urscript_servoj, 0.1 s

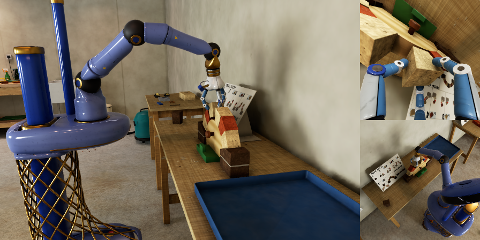R joints 43 51 51 76 -34 63 -84, 629 -100 214, 13 12 -98, -5 99 12, 57, tips 0 -35 145, 33 19 146, -32 18 146. Torso joints 584. Base. Camera 253 -1242 453, 17 96 -24, 98 -18 -3
servoj([0.7426, 0.8901, 0.8942, 1.3288, -0.5852, 1.0967, -1.4720])
rq_move(152)
set_thumb([0.000, -0.035, 0.145])
set_index([0.033, 0.019, 0.146])
set_middle([-0.032, 0.018, 0.146])
set_torso([0.584])
set_base([0.000, 0.000, 0.0000])

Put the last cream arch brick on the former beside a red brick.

servoj([0.7418, 0.8862, 0.8924, 1.3406, -0.5850, 1.0879, -1.4616])
rq_move(178)
set_thumb([0.000, -0.015, 0.138])
set_index([0.002, 0.004, 0.133])
set_middle([-0.003, 0.005, 0.134])
